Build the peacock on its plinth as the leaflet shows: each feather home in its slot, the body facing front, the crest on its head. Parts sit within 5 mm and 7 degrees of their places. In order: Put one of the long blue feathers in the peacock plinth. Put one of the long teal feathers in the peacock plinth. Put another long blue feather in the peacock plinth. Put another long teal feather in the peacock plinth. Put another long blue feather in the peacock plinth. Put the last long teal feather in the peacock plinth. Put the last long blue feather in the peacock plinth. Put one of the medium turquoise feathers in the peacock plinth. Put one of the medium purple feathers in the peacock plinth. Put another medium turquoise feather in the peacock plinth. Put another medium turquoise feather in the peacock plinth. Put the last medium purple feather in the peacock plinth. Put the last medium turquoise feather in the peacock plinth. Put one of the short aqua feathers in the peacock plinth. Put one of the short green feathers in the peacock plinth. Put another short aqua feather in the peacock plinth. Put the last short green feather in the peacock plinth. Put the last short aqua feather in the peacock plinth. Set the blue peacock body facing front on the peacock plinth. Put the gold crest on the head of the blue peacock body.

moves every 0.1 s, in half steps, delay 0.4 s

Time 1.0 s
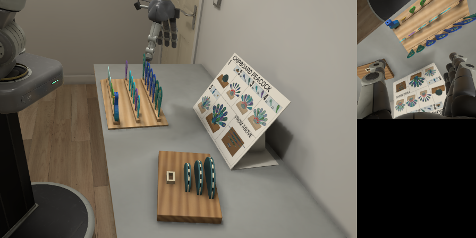C532 R494595528500600500532500595152t500408676i530590678m500590678r470590678e411495484

hold
B500500498
B500500491
B500500482
B500500474
R501500497 B500500466
B500500458
B500500451
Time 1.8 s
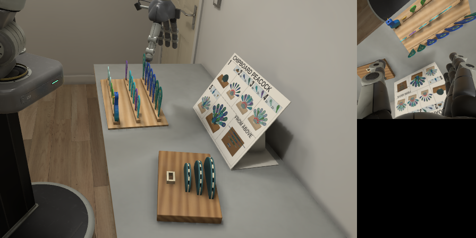C532 R495595525500600500534500594152t500408676i530590678m500590678r470590678e411495483

B500500444
R499500498 B500500438
B500500433
B500500429
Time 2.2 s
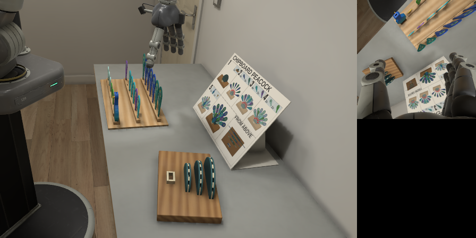C532 R500595507500600500546500589152t500408676i530590678m500590678r470590678e411495477

B500500425
R499498498 B500500422
B500500420
B500500420
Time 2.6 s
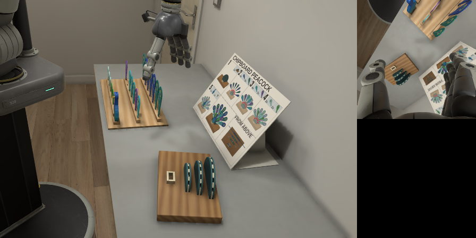C532 R502596479500600500563500578152t500408676i530590678m500590678r470590678e409495467

R500500500 B500500420
B500500421
B500500423
B500500425
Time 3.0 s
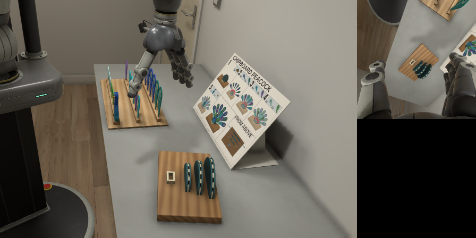C532 R496595444500600500580500560152t500408676i530590678m500590678r470590678e403495456

B500500429
B500500434
B500500439
R501500502 B500500445
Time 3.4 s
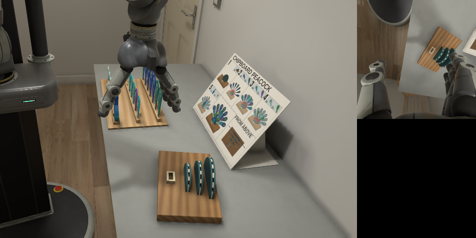C532 R483595413500600500592500539152t500408676i530590678m500590678r470590678e396495447

B500500452
B500500460
B500500467
R501500502 B500500475
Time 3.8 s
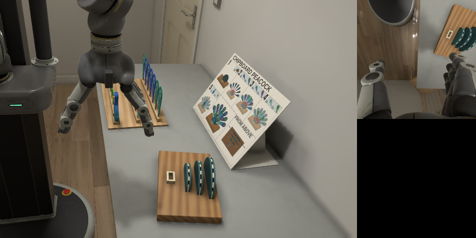C532 R468595392500600500598500521152t500408676i530590678m500590678r470590678e388495441

B500500484
R502500504 B500500493
B505500498
B515500500
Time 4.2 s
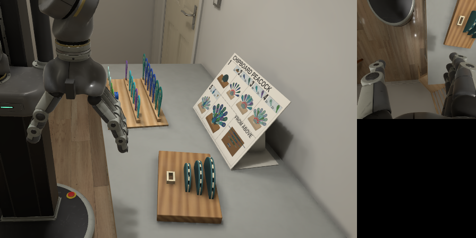C532 R458595381500600500599500510152t500408676i530590678m500590678r470590678e384495439

B528500501
R499502494 B540500501
B549500501
B556500501
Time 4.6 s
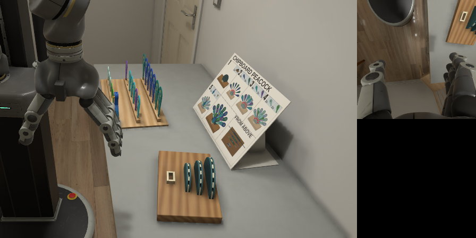C532 R457595378500600500600500509152t500408676i530590678m500590678r470590678e383495436

B560500501
B561500501
B558500501
B552500500
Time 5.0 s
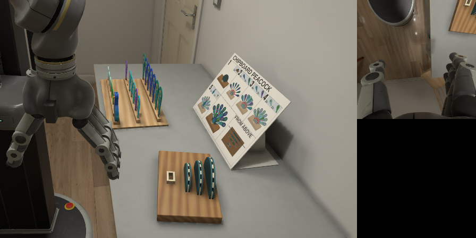C532 R459595357500600500600500509152t500408676i530590678m500590678r470590678e385495415

B544500500
B533500500
B520500500
B508500501
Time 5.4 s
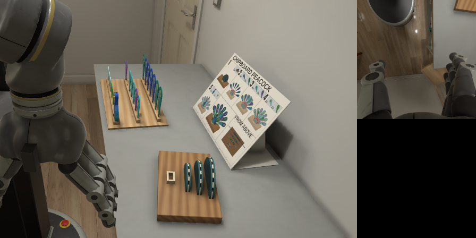C532 R462596331500600500600500509152t500408676i530590678m500590678r470590678e388495390

B501500505
B499500512
B500500521
B500500529
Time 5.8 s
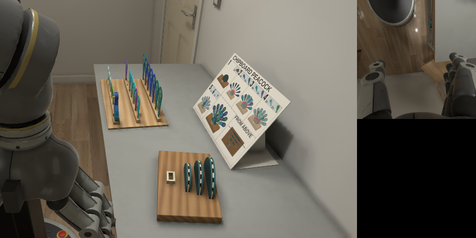C532 R463596321500600500600500510152t500408676i530590678m500590678r470590678e389495379

R501500502 B500500536
B500500543
B500500550
B500500556
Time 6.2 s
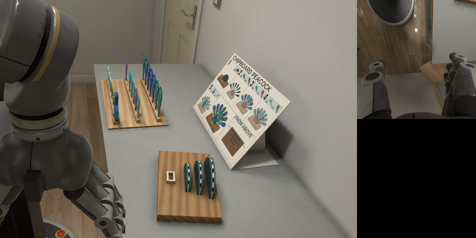C532 R467595326500600500599500514152t500408676i530590678m500590678r470590678e390495380

R501500502 B500500561
B500500567
B500500571
B500500575
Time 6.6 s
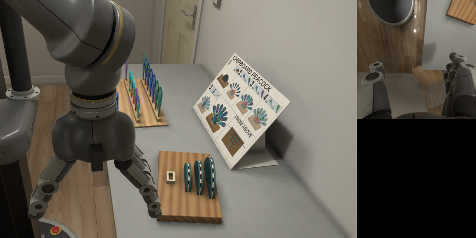C532 R482595344500600500595500530152t500408676i530590678m500590678r470590678e398495385

B500500578
R501498502 B500500580
B500500580
B500500581
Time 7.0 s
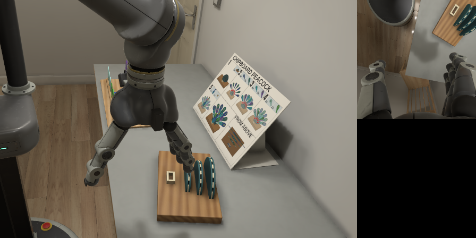C532 R497596371500600500587500550152t500408676i530590678m500590678r470590678e405495393

B500500581
B500500580
B500500578
R499500498 B500500575
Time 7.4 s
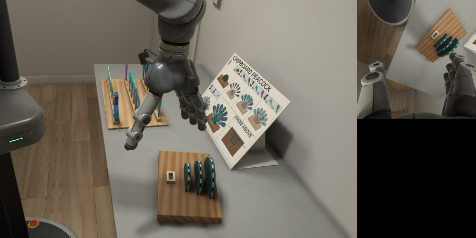C532 R506595405500600500572500570152t500408676i530590678m500590678r470590678e412495403

B500500571
B500500567
B500500562
B500500556
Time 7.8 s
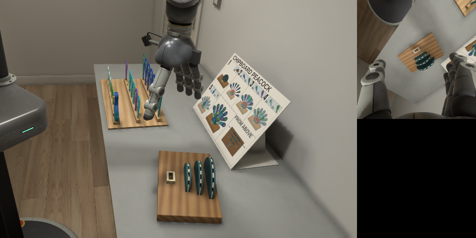C532 R507595439500600500553500585152t500408676i530590678m500590678r470590678e416495414

B500500550
B500500543
R501500497 B500500536
B500500529
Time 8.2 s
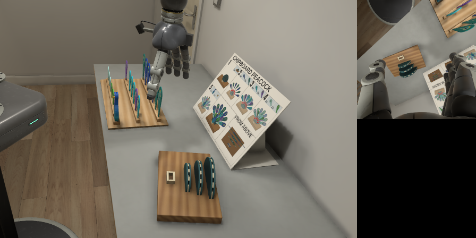C532 R501595465500600500535500594152t500408676i530590678m500590678r470590678e417495424

B500500521
B500500513
R501500497
hold
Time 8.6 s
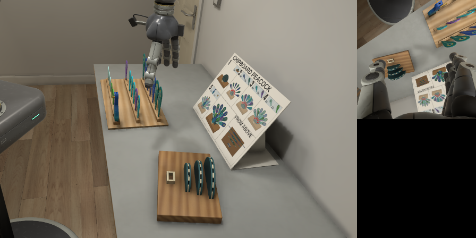C532 R496595480500600500524500597152t500408676i530590678m500590678r470590678e416495430

hold
hold
hold
Ri500502499r500502499
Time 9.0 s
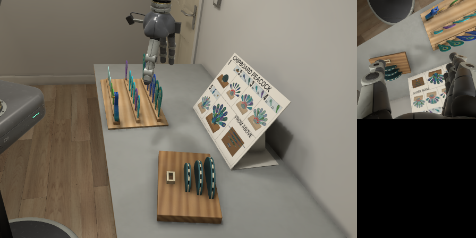C532 R494595483500600500522500598152t500408676i530590678m500590678r470590678e416495431

Ri500511495r500511495
Ri500517491r500517491
Ri500523487r500523487
Ri500521487r500521487
Ri500519487r500519487
hold
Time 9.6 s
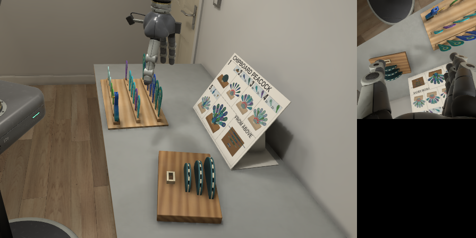C532 R494595483500600500522500598152t500408676i530596676m500590678r470596676e416495431

hold
Ri500502498r500502498
R499502507t500509500m500492500
R499506519500502500500t500512500m500488500
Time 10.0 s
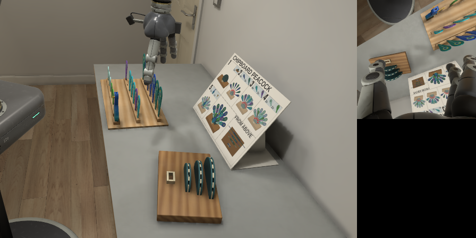C532 R494595483500600500522500598152t500407676i530622660m500590678r470622660e416495431

R499512537500508500500t500511500m500489500
R498518553502516499500t500509499m500490499
R497520563503522496500t500508499m500489499
R495520564503526496500t500507500m500489500
R496520561503528496500t500507500m500488500
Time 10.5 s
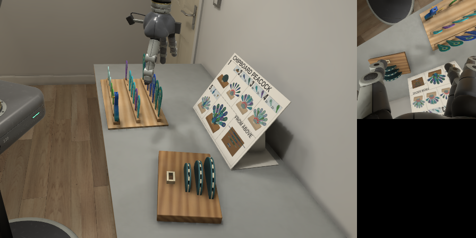C532 R494596485500600500523500597145t500414677i530622659m500583679r470622659e417496431

R498520557504530498500t500507500m500488500
R497518554504530498500t500507500m500488500
R497516551504530495500t500508500m500488500
R497516549504530495500t500508499m500488500
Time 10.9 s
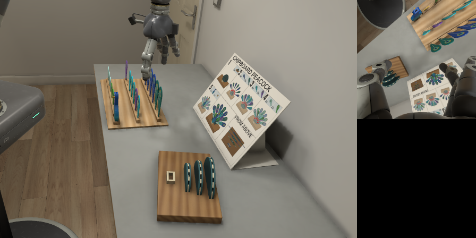C532 R494601499502600501541498591119t500425676i530622659m500568678r470622659e423499438

R497516549504528498500t500509500m500488500
R498518548503528496500t500509500m500488500
R498518548504530495500t500510500m500488500
R497516549504530495500t500510500m500488500
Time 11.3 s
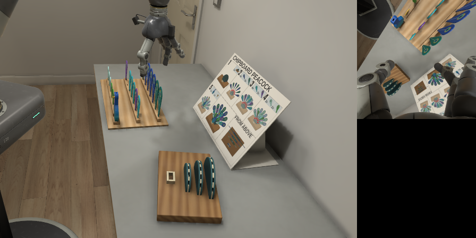C532 R493605511504600502561496579097t500433676i530622659m500554678r470622659e426502444

R497518549503528496500t500510500m500488500
R497520554504528498500t500511500m500488500
R498522556504528498500t500511500m500488500
R498524556503528496500t500512500m500488500
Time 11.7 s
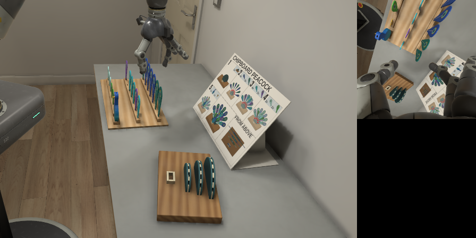C532 R493609523507600503578493563073t500443676i530622659m500540678r470622659e427506451

R496526556503528496500t500512500m500495500
R497528554503524496500t500512500m500495500
R499530546503518496500t500513500m500496500
R499528532504510498500t500513500
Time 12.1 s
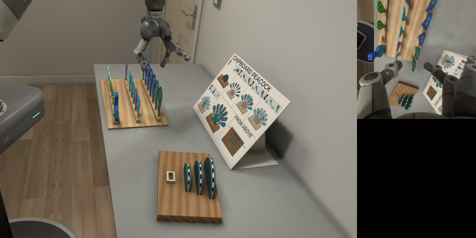C532 R492614534509600503590491543048t500455676i530622659m500526678r470622659e430511461

R499522516502504499500t500513500
R498514505t500503499i500502498m500494498r500502498
R498506501502500499500t500510496i500499500m500482493r500499500
Rt500503499i500502498m500498499r500502498
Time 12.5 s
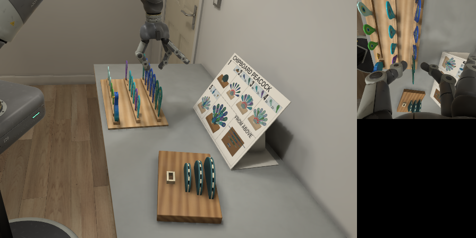C532 R492620546511599502595489528028t500468676i530622659m500519678r470622659e431517469

Rt500510497i500501499m500491496r500501499
Rt500499502i500506495m500511504r500506495
R500506500t500500501i500504496m500502501r500504496
R500520500t500498502i500505496m500509504r500505496
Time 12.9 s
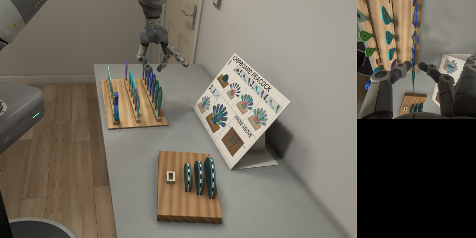C532 R492623547512599503596488526007t500478675i530620661m500508675r470620661e431518469

R500530500i500504496r500504496
R500532500
R500526500t500504500i500503497m500496500r500503497
R500514500t500505500
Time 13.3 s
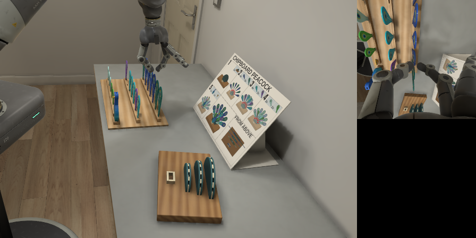C532 R492624547512599503596488526009t500480675i530621660m500513677r470621660e432518470

R499504498t500505500m500494500
R499502498t500505500m500495500
Rt500505500m500495500
Rt500505500m500496500
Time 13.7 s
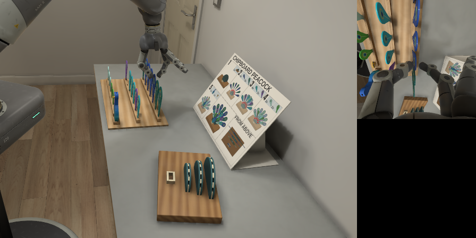C532 R492630547512599503596488527010t500481676i530621660m500515678r470621660e433520471

R500490500t500501499m500497498
R500474500t500504498i500502498m500491496r500502498
R506462495t500507496i500498502m500486493r500498502
R515456485503500501500t500509496i500494505m500485493r500494505
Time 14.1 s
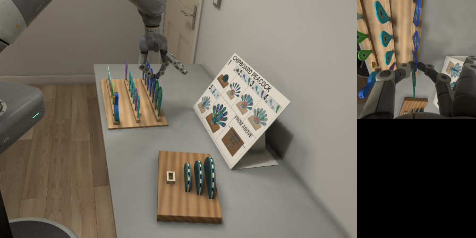C532 R492631547512599503596488526000t500486676i530621661m500510679r470621661e433520471

R530458466505500502500t500509496i500492506r500492506
R545460440511502503500i500492506r500492506
R552466418515504503500i500494504r500494504
R551470408520504503500i500495504r500495504
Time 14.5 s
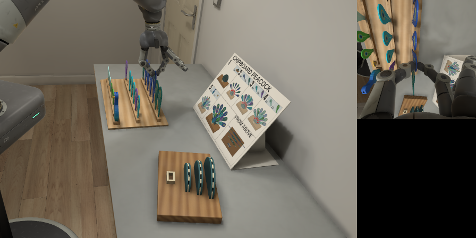C532 R493625546512599504596488527000t500487675i530619662m500508678r470619662e432517468

R545478404521504505500
R540482400522504504500i500495503r500495503
R538486396524504503500
R535488396525504505500
